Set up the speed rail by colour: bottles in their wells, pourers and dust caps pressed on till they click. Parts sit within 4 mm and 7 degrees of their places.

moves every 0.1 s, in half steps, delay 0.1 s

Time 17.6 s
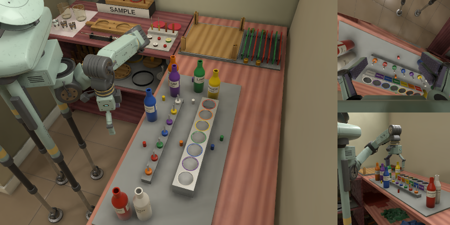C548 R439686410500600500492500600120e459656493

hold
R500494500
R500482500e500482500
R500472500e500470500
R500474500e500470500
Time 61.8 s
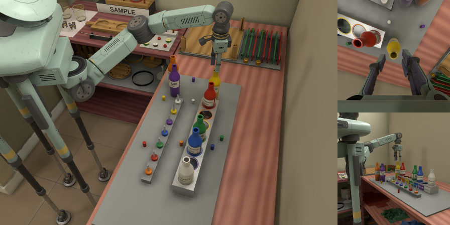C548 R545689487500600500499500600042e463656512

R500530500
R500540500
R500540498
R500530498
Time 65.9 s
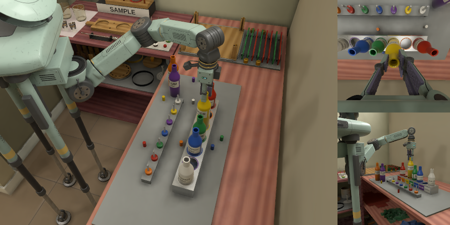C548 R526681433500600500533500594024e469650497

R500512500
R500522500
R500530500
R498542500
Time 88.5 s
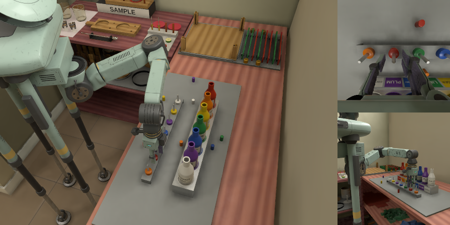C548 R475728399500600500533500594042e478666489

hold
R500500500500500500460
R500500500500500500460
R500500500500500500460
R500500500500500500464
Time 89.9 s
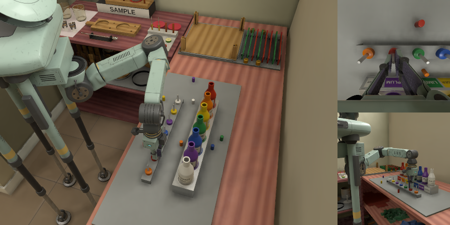C548 R475728399500600500533500594007e478666489

R500462500
R500446500
R502438502
R512434516
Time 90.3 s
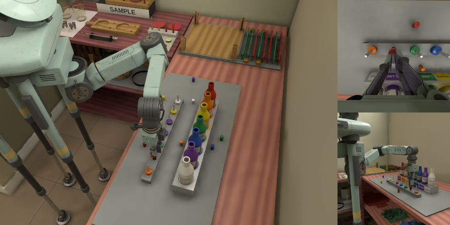C548 R476717399500600500533500594007e477661489

R527436531
R539440547500498500500
R548442559
R554446566502498500500
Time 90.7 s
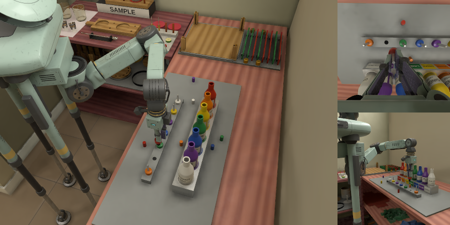C548 R483704408500600499532501595007e472657497

R562448574502496500500
R564452578
R566458576500498500500
R568460576500498500500
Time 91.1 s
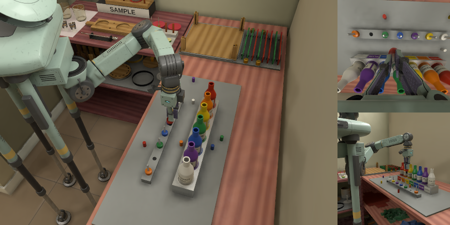C548 R497693425500600499530501595007e467657507

R568464578502496500500
R570466578502496498500
R574468578
R576470576502498498500
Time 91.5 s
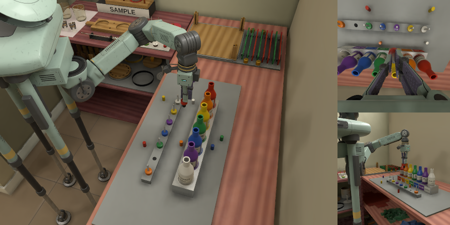C548 R512685442500600499528501596007e464657511

R576472572
R574478566502496498500
R574480562
R570486552500498498500
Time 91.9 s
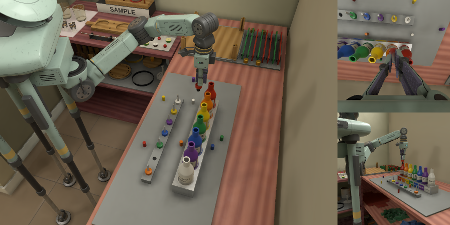C548 R528680457499600500526500596007e464656510

R563490540500498498500
R547496527502498498500
R533498517
R518500507
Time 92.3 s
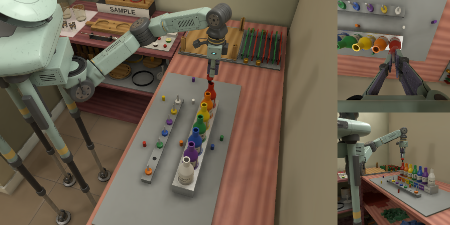C548 R538678464500600500525500597007e467655505

hold
hold
hold
R500506498
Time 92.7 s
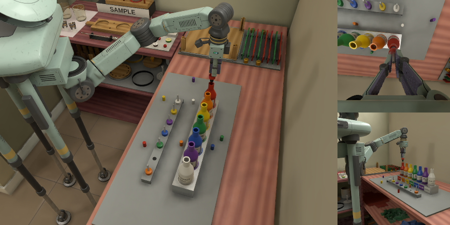C548 R539678464500600500525500597007e467655505

R500514496
R500526498
R500534500
R500542500
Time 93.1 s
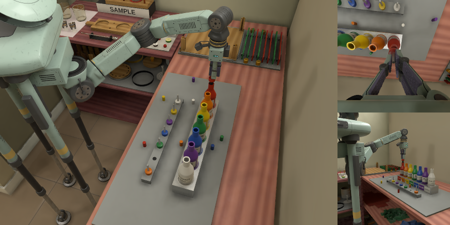C548 R539684464500600500525500597007e467657507

R500546500
R500542500
R502546500
R504548500
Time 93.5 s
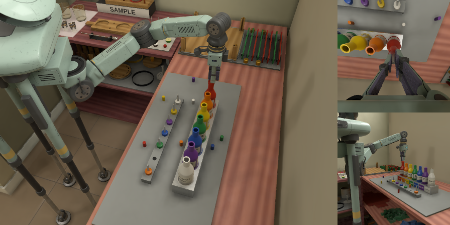C548 R538687464502600500525499597007e467660509

R504546500
R504534500
R504518500
R502502500
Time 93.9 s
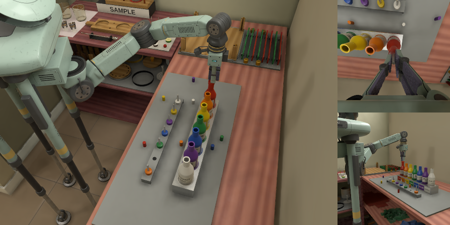C548 R539687464501600500525500597007e467659508

R502490500
R500486498
hold
hold
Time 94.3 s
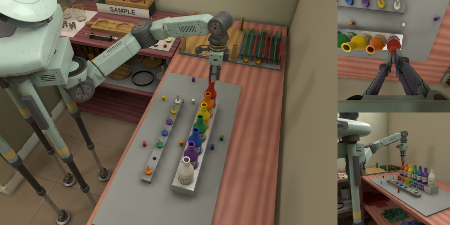C548 R539686464500600500525500597007e467658508

hold
R500504500
R500508500
R500508500
R500502500
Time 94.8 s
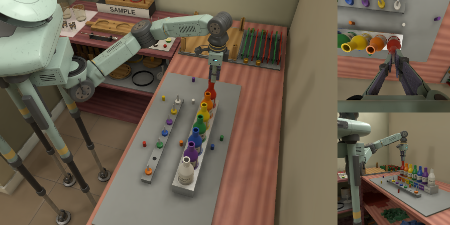C548 R539687464500600500525500597007e467659508

R500498500
hold
R500498500500500500518
hold
hold
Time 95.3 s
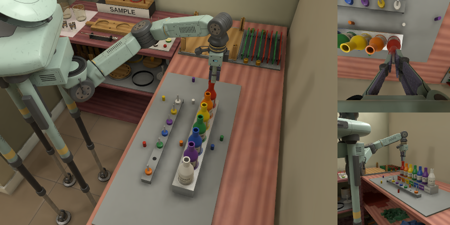C548 R539687464500600500525500597011e467659508

hold
hold
hold
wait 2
R500486500
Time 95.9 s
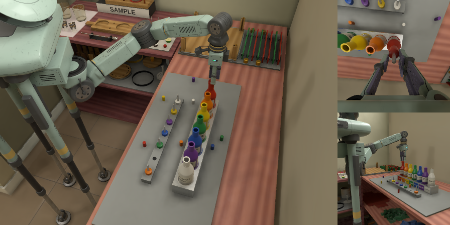C548 R539687464500600500525500597025e467659508

R496472502
R480470507
R464482515500502500500
R449500524
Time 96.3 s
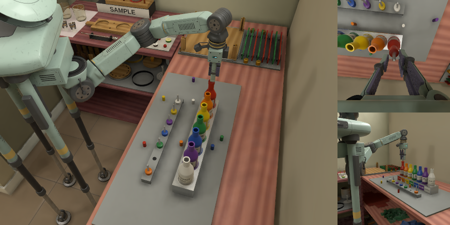C548 R536682465500600500525500597025e465657510

R439518530500504500500e458504561
R435540532500506502500e442496568
R433558530500506502500e440506568
R431576526500504502500e446528566
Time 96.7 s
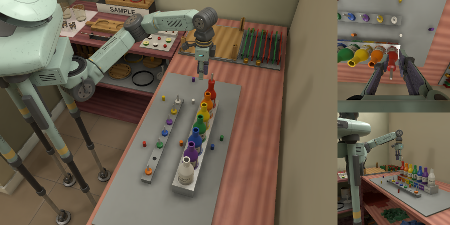C548 R523687471501600500529499596025e453657524

R435586522498504502500
R439594518498506502500
R444594516
R454592511500504502500
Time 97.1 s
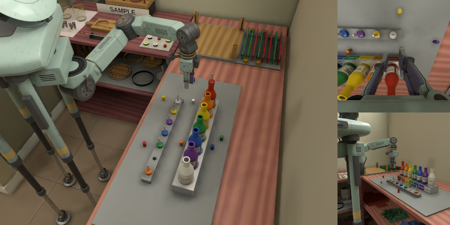C548 R509706475501600500532500595025e443668536

R466582509
R480568505
R494552502
R500540500
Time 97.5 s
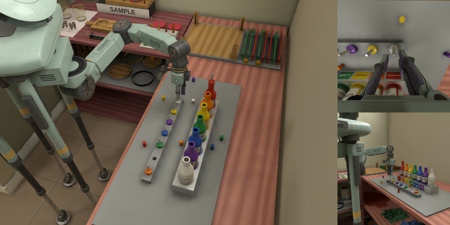C548 R503724477500600500533500594025e440676540

R500528500
R500514500
hold
hold
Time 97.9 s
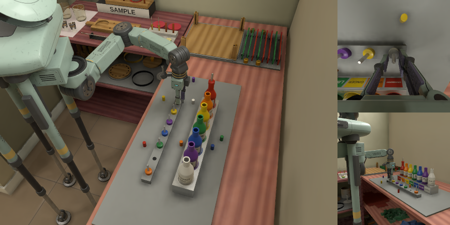C548 R503728477500600500533500594025e440678540

R500500500500500500474
hold
hold
hold
hold
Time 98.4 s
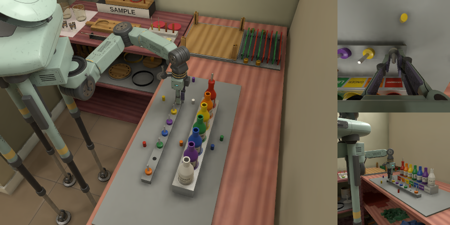C548 R503728477500600500533500594009e440678540

hold
hold
hold
hold
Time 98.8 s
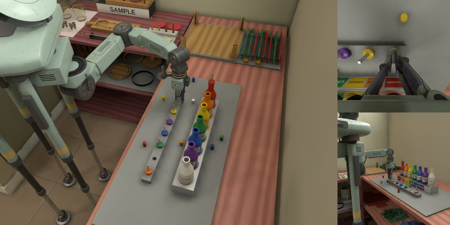C548 R503728477500600500533500594007e440678540

hold
R500482500
R500462500
R500444500
R500436498
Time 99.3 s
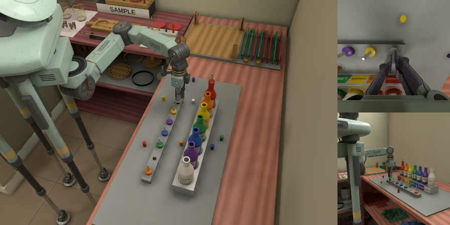C548 R503721477500600500533500594007e440674540

R497434478
R497438456
R496440436
R494442420
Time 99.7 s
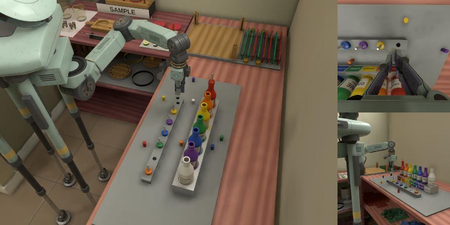C548 R502707468500600500533500594007e445666535

R493446408
R493452404
R493458400
R493460396e544458431
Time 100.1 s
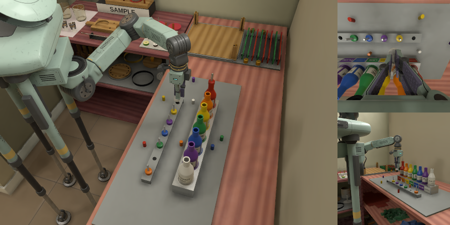C548 R501696447500600501533500594007e456657522

R493464396
R493466396
R495468392
R497470392
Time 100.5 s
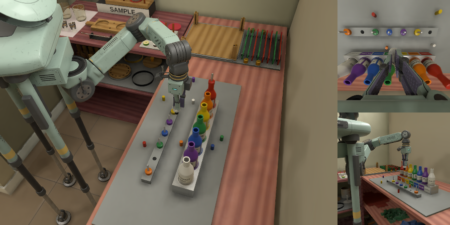C548 R500689425500600501533500594007e465650505

R497472390
R499474390
R503476394e519478403
R507478394
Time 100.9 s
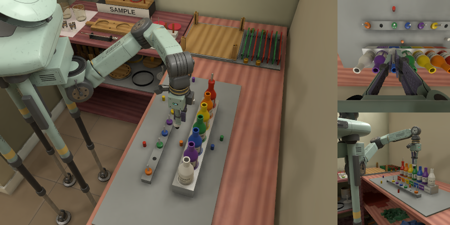C548 R500683401499600501533500594007e471645483

R509480394
R513486398
R517490411
R520494421
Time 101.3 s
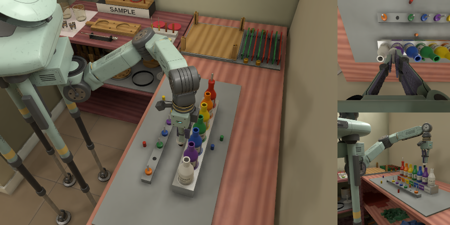C548 R502679379499600501533500594007e474644461

R518498441
R515500462
R510500484
R504500496
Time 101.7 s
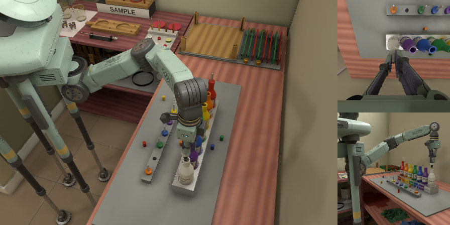C548 R505679370500600500533500594007e473645450

hold
hold
R502508502
R502514502
R502524500
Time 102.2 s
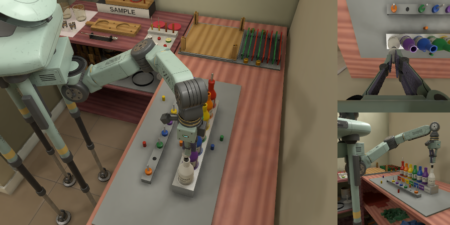C548 R506680370500600500533500594007e474646451

R500532498
R500542500
R502546502
R502542500
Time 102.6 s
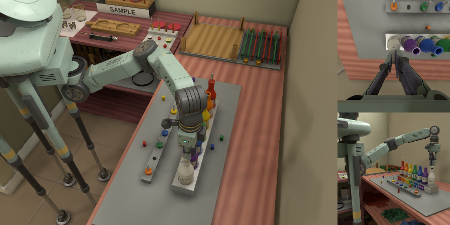C548 R506687370500600500533500594007e476649452

R502544500
R504548500
R504546500
R504532500
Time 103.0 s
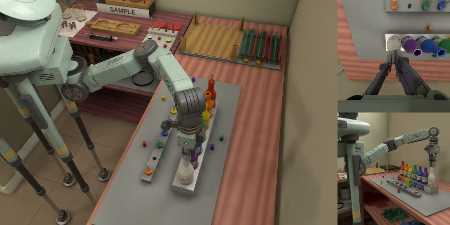C548 R505687370500600499533501594007e476649453

R504518500
R502502500
R502490500
R502486500
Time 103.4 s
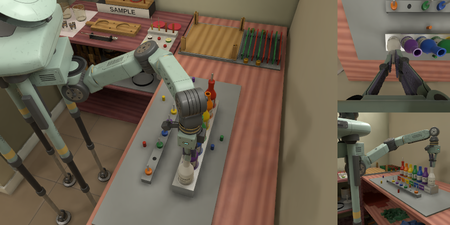C548 R506687370500600500533500594007e475649452

hold
hold
hold
R500504500
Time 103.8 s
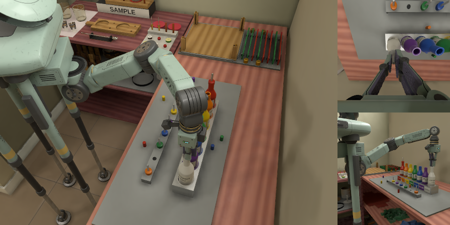C548 R506686370500600500533500594007e475648452

R498508500
R500506500
hold
hold
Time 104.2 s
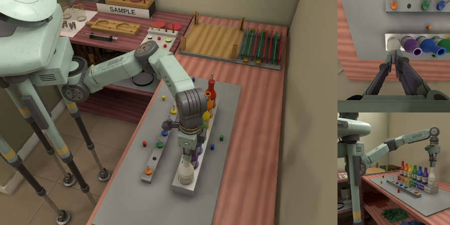C548 R506687370500600500533500594007e476649452

R498498500500500500519
hold
R500500502
hold
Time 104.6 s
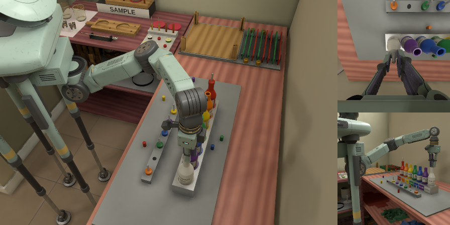C548 R506687370500600500533500594023e475649452

hold
hold
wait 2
R500486500
R496470500
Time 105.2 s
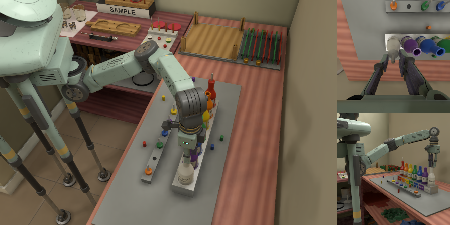C548 R506686371500600500533500594026e475648452

R480470507e488476508
R462480515e491478526
R449498526
R437518530e508508552
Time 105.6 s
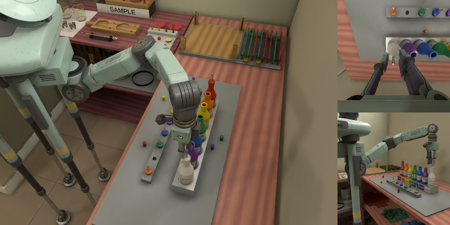C548 R499682373500600500533500594026e474644457

R431542532e518528553
R431558530e518532549
R433574524
R433588520
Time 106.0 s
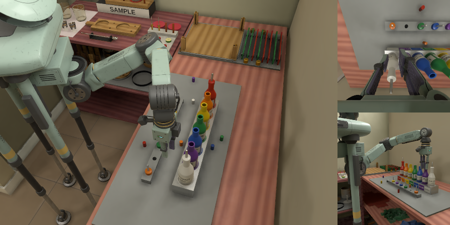C548 R484694379501600500533500594026e477650468

R442592516
R446596514
R456590511
R466582507
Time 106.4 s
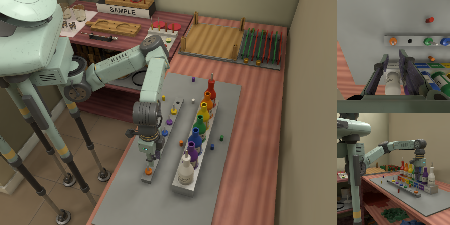C548 R471716383500600500533500594026e479657472

R482568505
R494554502
R498540500
R500528500
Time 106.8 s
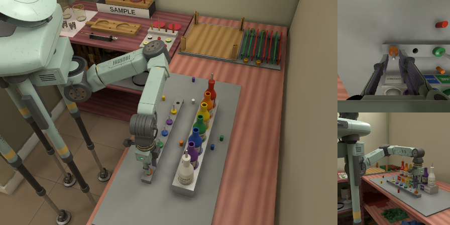C548 R470726383500600500533500594026e481662473

R500514500
hold
hold
R500498500500500500473
hold
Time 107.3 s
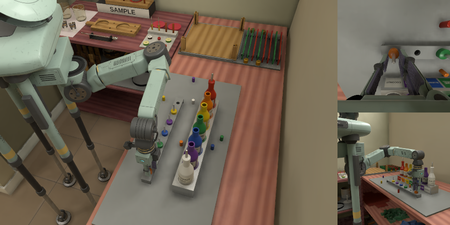C548 R470728383500600500533500594026e481663473

hold
hold
hold
hold
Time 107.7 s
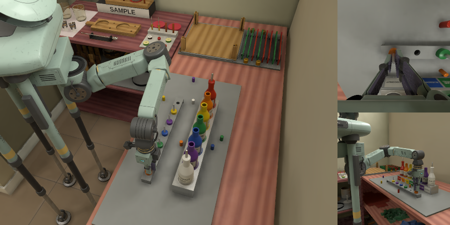C548 R470728383500600500533500594008e481663473

hold
hold
hold
hold
R500484500
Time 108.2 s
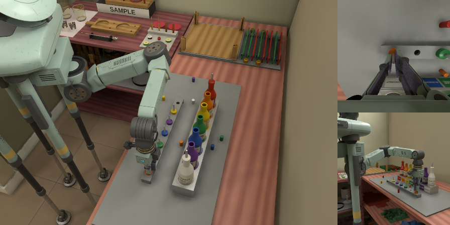C548 R470728383500600500533500594007e481663473

R500464500
R500446500
R502436502
R514432516
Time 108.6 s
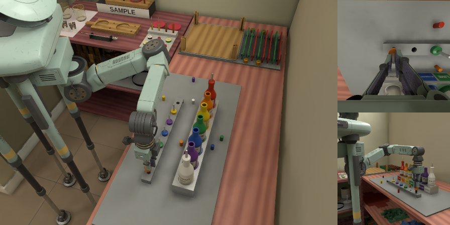C548 R470717383500600500533500594007e480659473

R527436531
R537440547
R546444557
R556446566
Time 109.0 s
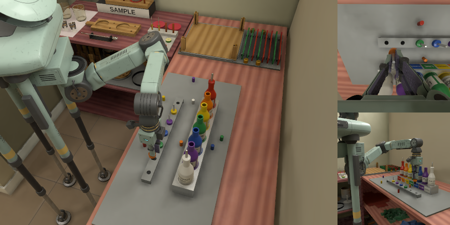C548 R477704392500600499533501594007e476655482

R560448574
R564452578e476488559
R564456576
R566460576
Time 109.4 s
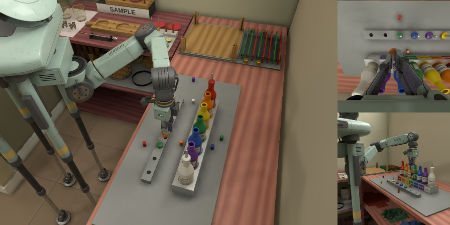C548 R491693409500600499533501594007e472653495

R570462578
R572466580
R574468578
R574470574
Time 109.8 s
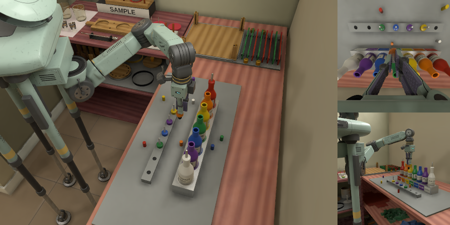C548 R506685426499600499533501594007e468654503

R576472572
R574478568
R572482560
R570486550
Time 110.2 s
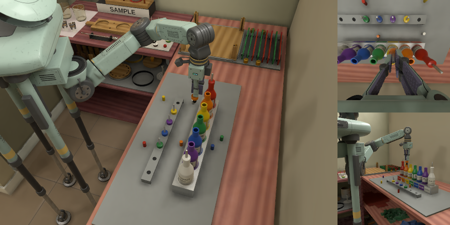C548 R522680441499600499533501594007e467654504

R561490540
R547494529
R533498517
R516500506
